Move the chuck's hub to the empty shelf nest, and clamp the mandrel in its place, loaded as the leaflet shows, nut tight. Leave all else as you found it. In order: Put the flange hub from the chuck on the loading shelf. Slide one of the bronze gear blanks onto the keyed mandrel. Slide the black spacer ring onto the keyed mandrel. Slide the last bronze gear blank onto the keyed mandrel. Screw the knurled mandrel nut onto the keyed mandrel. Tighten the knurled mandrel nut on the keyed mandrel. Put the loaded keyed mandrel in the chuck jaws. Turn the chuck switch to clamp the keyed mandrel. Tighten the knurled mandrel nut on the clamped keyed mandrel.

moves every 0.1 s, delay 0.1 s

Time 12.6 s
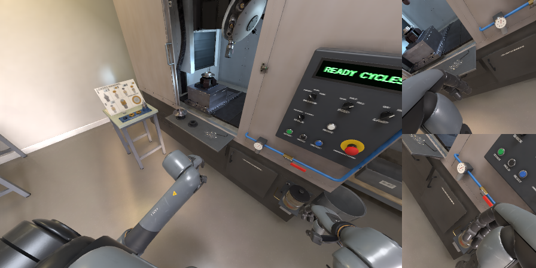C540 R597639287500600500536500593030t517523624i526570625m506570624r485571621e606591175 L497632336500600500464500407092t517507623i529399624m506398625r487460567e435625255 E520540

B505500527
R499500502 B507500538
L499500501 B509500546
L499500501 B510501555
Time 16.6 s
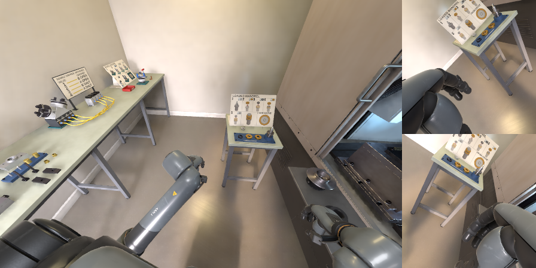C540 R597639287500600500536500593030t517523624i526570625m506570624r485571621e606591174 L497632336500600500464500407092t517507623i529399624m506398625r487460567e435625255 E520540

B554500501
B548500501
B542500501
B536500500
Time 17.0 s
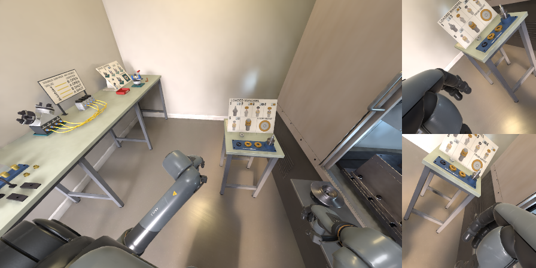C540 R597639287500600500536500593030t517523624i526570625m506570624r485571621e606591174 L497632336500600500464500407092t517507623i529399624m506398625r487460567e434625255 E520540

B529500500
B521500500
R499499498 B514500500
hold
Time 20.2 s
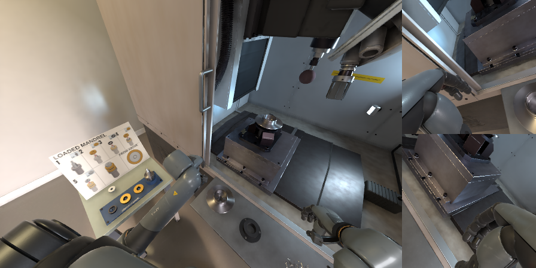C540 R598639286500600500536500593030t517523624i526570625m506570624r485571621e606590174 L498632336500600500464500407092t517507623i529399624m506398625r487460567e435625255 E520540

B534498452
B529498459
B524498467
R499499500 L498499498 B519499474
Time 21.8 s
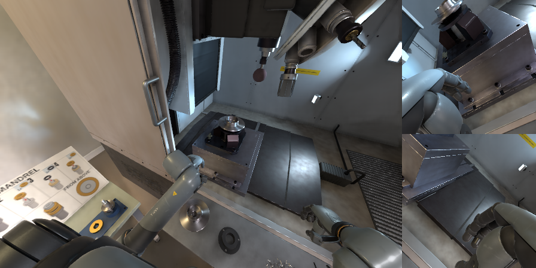C540 R597639287500600500536500593030t517523624i526570625m506570624r485571621e606591175 L497632336500600500464500407092t517507623i529399624m506398625r487460567e435625255 E520540

L509488508 B500500500
L517475516
L523466521
L526462524e525491553
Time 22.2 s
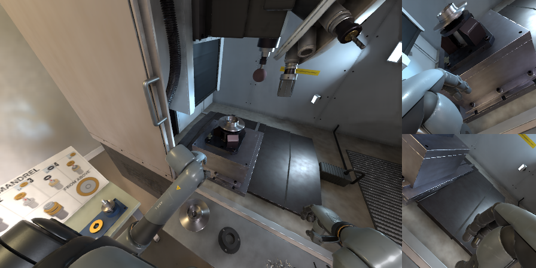C540 R598639287500600500536500593030t517523624i526570625m506570624r485571621e606591175 L501627340500600500464500407092t517507623i529399624m506398625r487460567e440626262 E520540

L528461525e521484557
L527462526e525481551
L527464528e528478545
L528466531e520473546
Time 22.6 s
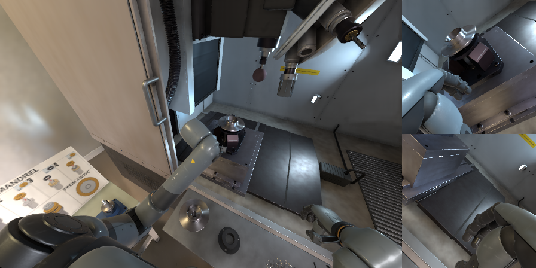C540 R597639287500600500536500593030t517523624i526570625m506570624r485571621e606591175 L515608352500600500465500406092t517507623i529399624m506398625r487460567e454617290 E520540

L528470534500501500500e518470543
L527475538500502500500e521470534
L527480541501503499500e521471528
L526485543501505499500
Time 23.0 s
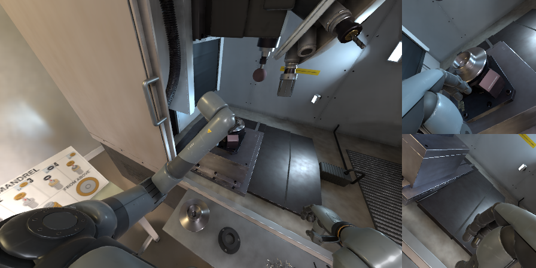C540 R597639287500600500536500593030t517523624i526570625m506570624r485571621e606591175 L525596365499600499463499407092t517507623i529399624m506398625r487460567e461607304 E520540

L525490545501505499500
L525494547501505499500
L524498548501505499500
L523500547501505499500
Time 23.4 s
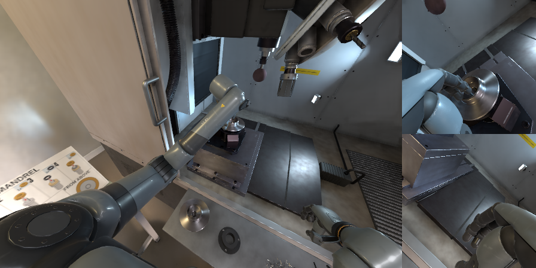C540 R597639287500600500536500593030t517523624i526570625m506570624r485571621e606591175 L539591388499600499456499410092t517507623i529399624m506398625r487460567e473588316 E520540

L519501539501504499500
L514502529502503499500
L507502516
L501501505
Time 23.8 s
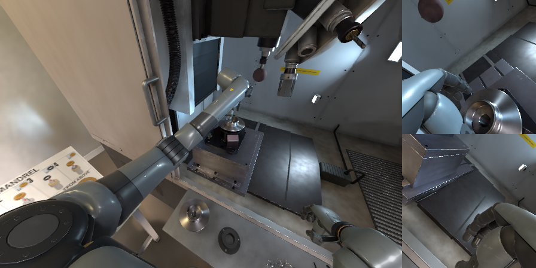C540 R597639287500600500536500593030t517523624i526570625m506570624r485571621e606591174 L546591402500600499451499413092t517507623i529399624m506398625r487460567e479576319 E520540

hold
hold
hold
hold
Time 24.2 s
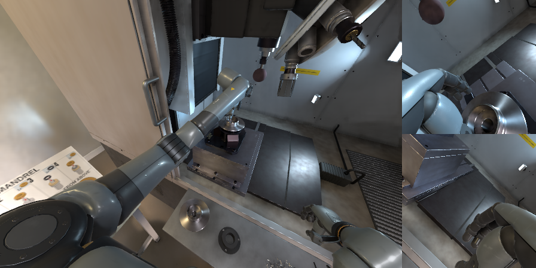C540 R597639287500600500536500593030t517523624i526570625m506570624r485571621e606591175 L546591404500600500451500413092t517507623i529399624m506398625r487460567e480576319 E520540

hold
L500501501
hold
hold
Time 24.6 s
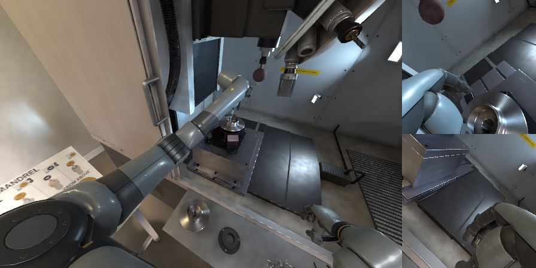C540 R597639287500600500536500593030t517523624i526570625m506570624r485571621e606591175 L546591404500600500451500413092t517507623i529399624m506398625r487460567e480576319 E520540

hold
L502512504
L503524508e499500500
L502527507e496501501
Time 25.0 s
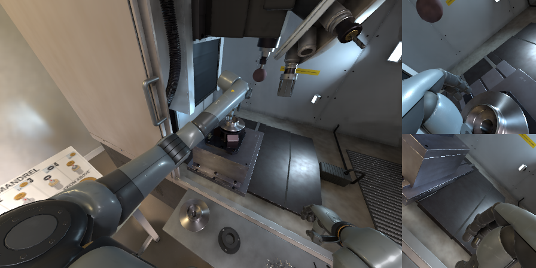C540 R597639287500600500536500593030t517523624i526570625m506570624r485571621e606591175 L547595405500600500451500413092t517507623i529399624m506398625r487460567e480576319 E520540

L500524506t499495500i500504500m500503500e496503500
L500523502t499489500i499510500m500508500
L500518500t500486500i499513500m500512500
L500511499t500486500i499513500m500512500
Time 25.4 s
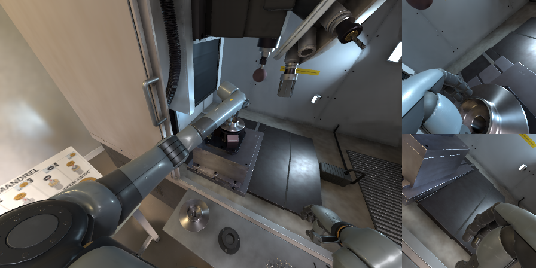C540 R597639287500600500536500593030t517523624i526570625m506570624r485571621e606591174 L547606407500600500451500413080t517501623i528406624m506403625r487460567e479577319 E520540

Lt500500501i499513500m500512500
Li500501500m500512500
Lt500495500i500501500m500500501
Lt501479500i500504500m500502500r500500498
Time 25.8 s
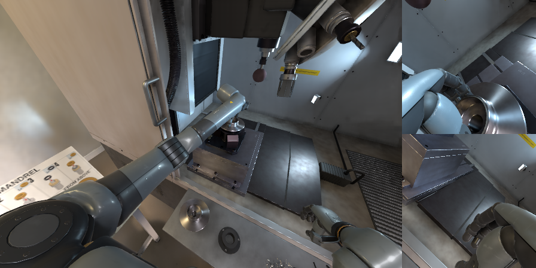C540 R597639287500600500536500593030t517523624i526570625m506570624r485571621e606591175 L547606407500600501451501413071t517502624i527414625m506414624r487460567e479578319 E520540

Lt502466498i499511500m500506500r500500497
Lt502460495i499516499m500513498
Lt502463495i499517499m500515498r500500497
Li499518499r500500497
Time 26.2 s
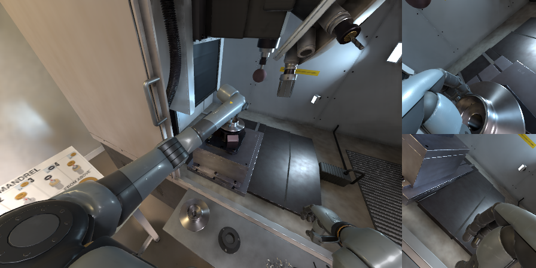C540 R598639287500600500536500593030t517523624i526570625m506570624r485571621e606591175 L547607407500600501451501413067t517496624i527413625m506412624r487459564e479579319 E520540

hold
Lr500500497
hold
L500503502
L500501502r500499497
L500498502
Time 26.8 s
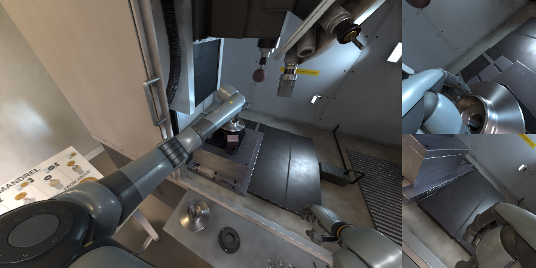C540 R597639287500600500536500593030t517523624i526570625m506570624r485571621e606591175 L547606407500600501451501413067t517496624i527413625m506412624r487459560e479579319 E520540

L500493502
L500488502
L500482501r500499499
L500474500
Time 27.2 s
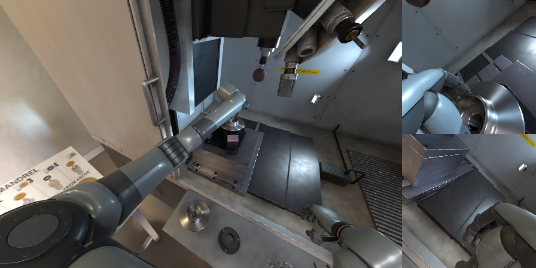C540 R597639286500600500536500593030t517523624i526570625m506570624r485571621e606591174 L547606407500600499451499413067t516496624i527413625m506412625r487458557e479577318 E520540

L501467499
L501464498
L501467498
L501465497
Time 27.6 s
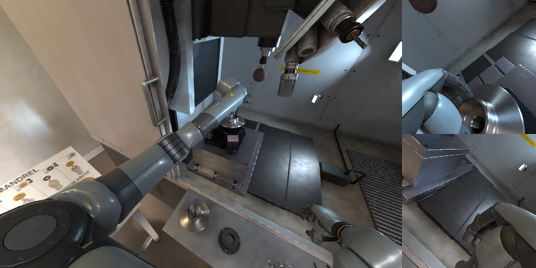C540 R597639286500600500536500593030t517523624i526570625m506570624r485571621e606591174 L547597407500600499451499413066t516495624i527414625m506411625r486458557e480573319 E520540

L500470494
L498478490501501500500
L496486483500503500500
L495489477500506500500
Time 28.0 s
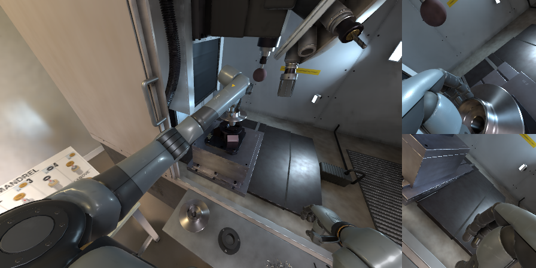C540 R597639286500600500536500593030t517523624i526570625m506570624r485571621e606591174 L547588404500600500450500413066t516495624i527414625m506411625r486457557e478573320 E520540

L493492471500507500500
L493493466500508500500
L492495461500509500500
L492496456500510500500
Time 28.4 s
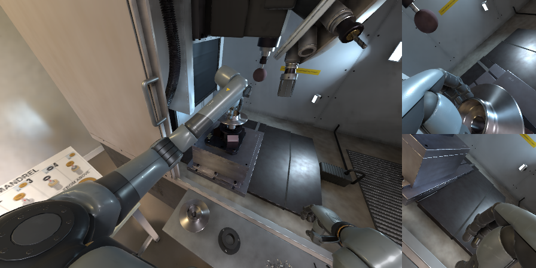C540 R597639286500600500536500593030t517523624i526570625m506570624r485571621e606591174 L545588394500600500442500418066t516495624i527414625m506411625r486457557e473581318 E520540

L492501452500510500500
L492505451499511500500e482528486
L492511451499511501500e481527485
L494514452499511501500
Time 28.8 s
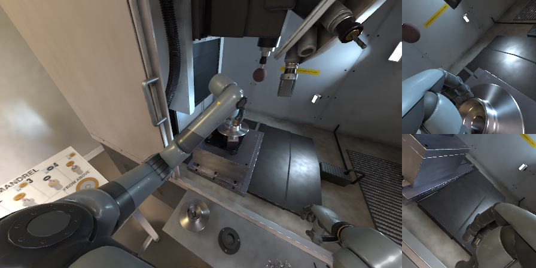C540 R597639286500600500536500593030t517523624i526570625m506570624r485571621e606591174 L541590374501600501430501429066t516495624i527414625m506411625r486457557e465594313 E520540

L495518455499512500500
L496520458500512500500
L497521462500510500500
L497521464499509500500
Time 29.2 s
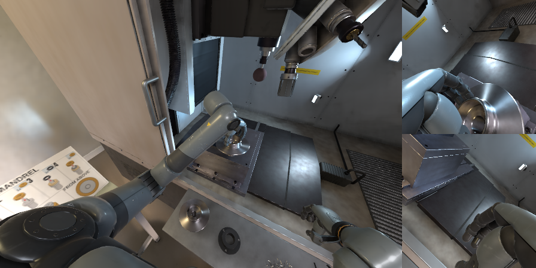C540 R597639286500600500536500593030t517523624i526570625m506570624r485571621e606591174 L539600355500600501419501442066t516495624i527414625m506411625r486457557e457606305 E520540

L497521466499509500500
L498521468500509500500
L498521468500508501500
L498521468499508500500
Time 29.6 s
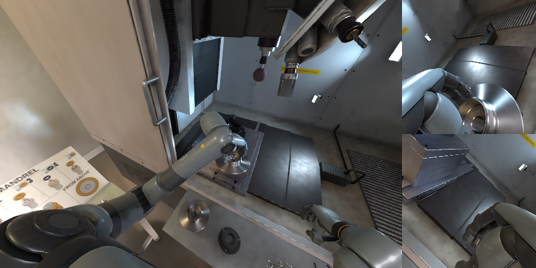C540 R597639286500600500536500593030t517523624i526570625m506570624r485571621e606591174 L538612341500600501411501454066t516495624i527414625m506411625r486457557e450613295 E520540

L498520469499508500500
L498520469500508500500
L498521468500508500500
L498521468500508500500
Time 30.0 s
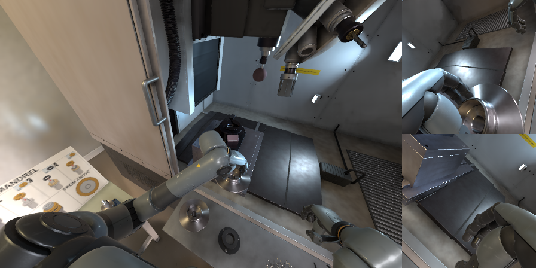C540 R597639286500600500536500593030t517523624i526570625m506570624r485571621e606591174 L536625326500600500406500466066t516495624i527414625m506411625r486457557e442619284 E520540

L497520469500509500500
L497520469500509500500
L498521468500508500500
L498521469500508500500
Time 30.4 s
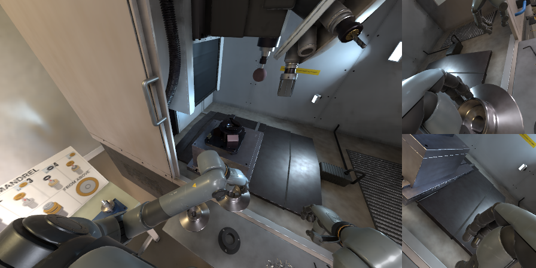C540 R597639286500600500536500593030t517523624i526570625m506570624r485571621e606591174 L535635314500600500403500478066t516495624i527414625m506411625r486457557e436621278 E520540

L498520469500508500500
L498520469500508500500
L498521472500508500500
L498521475500508500500
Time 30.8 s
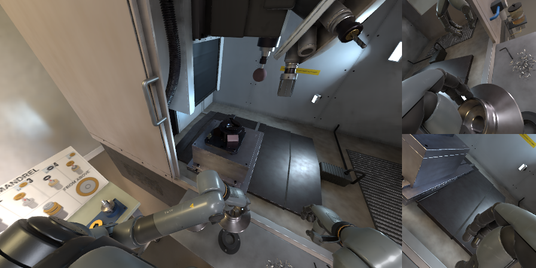C540 R597639287500600500536500593030t517523624i526570625m506570624r485571621e606591174 L535646300500600500401500490066t516495624i527414625m506411625r486457557e430622271 E520540

L498521481500506500500
L499520487
L499517492500501500500e498501489
L500513495
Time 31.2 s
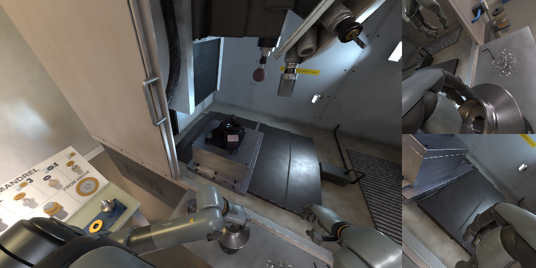C540 R597639287500600500536500593030t517523624i526570625m506570624r485571621e606591174 L534658292500600500400500498066t516495624i527414625m506411625r486457557e426621267 E520540

L500508497
L500504499
hold
hold
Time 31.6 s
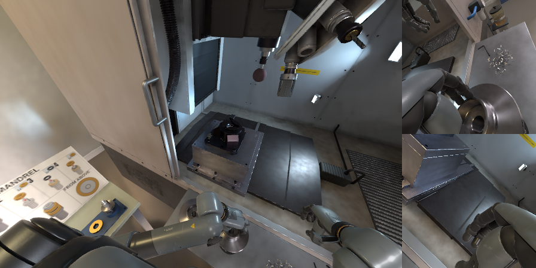C540 R597639287500600500536500593030t517523624i526570625m506570624r485571621e606591174 L534665291499600500400499499066t516495624i527414625m506411625r486457557e426622264 E520540

hold
L500495499
hold
L500494498
hold
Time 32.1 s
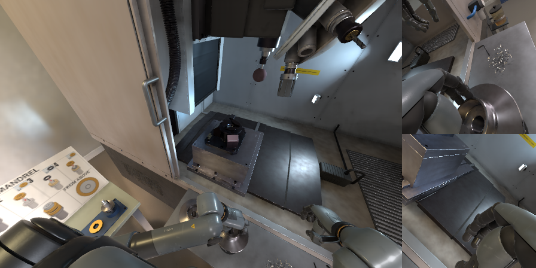C540 R597639287500600500536500593030t517523624i526570625m506570624r485571621e606591174 L534665291499600500400499499066t516495624i527414625m506411625r486457557e426622264 E520540

hold
hold
L500497498
L501498496
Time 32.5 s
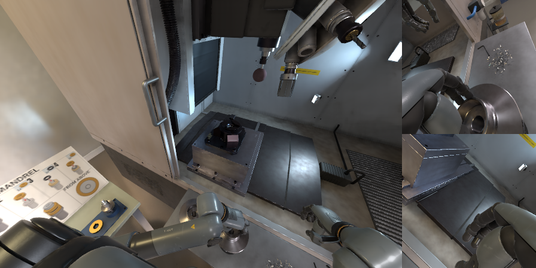C540 R597639287500600500536500593030t517523624i526570625m506570624r485571621e606591174 L534665291500600500400500499066t516495624i527414625m506411625r486457557e426622264 E520540

L502500493t504465495i499516499m500516497
L503502492
L502506494
L501508496
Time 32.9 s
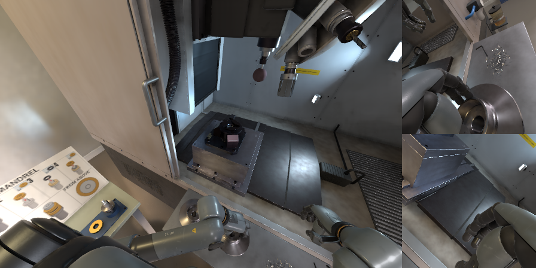C540 R597639287500600500536500593030t517523624i526570625m506570624r485571621e606591174 L535667288500600500400500499066t516495624i527414625m506411625r486457557e427623262 E520540

L500510498
L500515498
L500521497
L499524495
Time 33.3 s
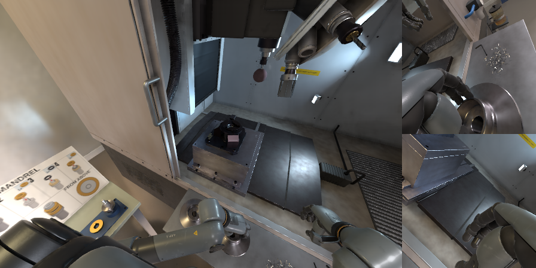C540 R598639287500600500536500593030t517523624i526570625m506570624r485571621e607591175 L536670289501600501400501498066t514496623i527415625m506412624r486457557e429623263 E520540

L498522495
L497522493t507464496
L499510497
L498501500t500466495i499516498
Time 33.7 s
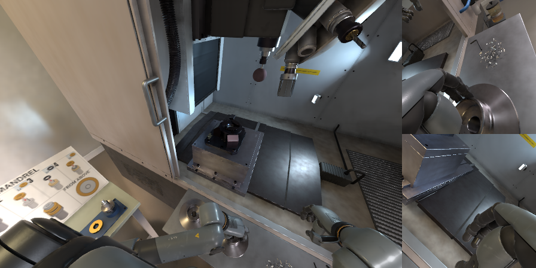C540 R597639287500600500536500593030t517523624i526570625m506570624r485571621e606591174 L535677288499600500400499499065t516495624i527415625m506411624r486457557e428623261 E520540

hold
hold
L500505500t500474498i499511499m500512499
Lt500491500i500504500m500504500
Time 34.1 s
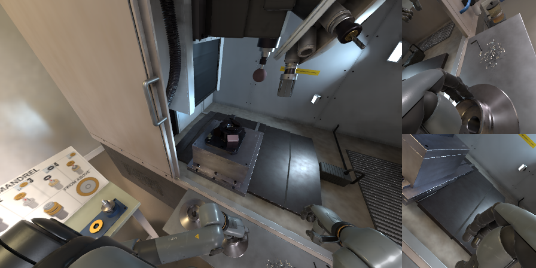C540 R597639287500600500536500593030t517523624i526570625m506570624r485571621e606591175 L536677288500600500400500499065t514495623i527416625m506411624r486457557e428623261 E520540

Lt501500500i500499500m500499500
Lt501501500i500498500m500498500
L499504502t501501500i500497500m500498500
Lt499500500i500497500m500497500
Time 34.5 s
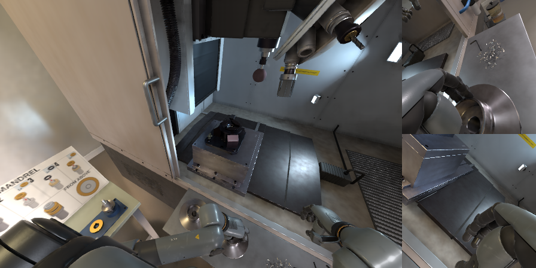C540 R597639287500600500536500593030t517523624i526570625m506570624r485571621e606591175 L536678288500600500400500499070t516498623i527414625m506410624r486457557e428623262 E520540

Lt499504500i501493500m500494500r500501502
Lt500505500i501492500r500501505
Lt501504500m500497500r500501505
Lt501501500r500501506
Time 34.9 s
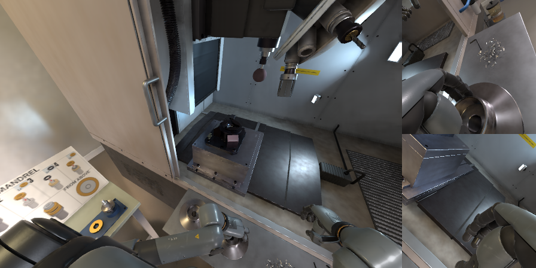C540 R597639287500600500536500593030t517523624i526570625m506570624r485571621e606591175 L535678288500600500400500499081t515503623i528406625m506404624r487459560e428623262 E520540

L499498500t501499501r500501505
L499486501500499500500r500501504
L497474504500497500500t501499500r500500503
L490467513500492500500
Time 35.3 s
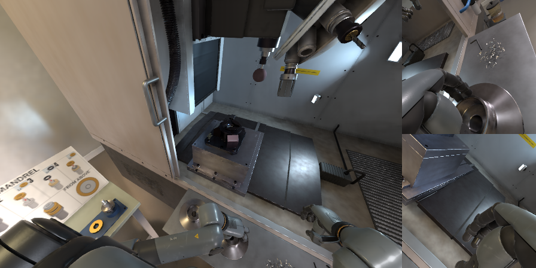C540 R597639287500600500536500593030t517523624i526570625m506570624r485571621e606591175 L535674288500600500400500498082t516503624i528404625m506404624r487460565e427623261 E520540

L482465523500486500500r500500501
L473473531500484500500
L466482535500484500500
L461488534500483500500e482493487
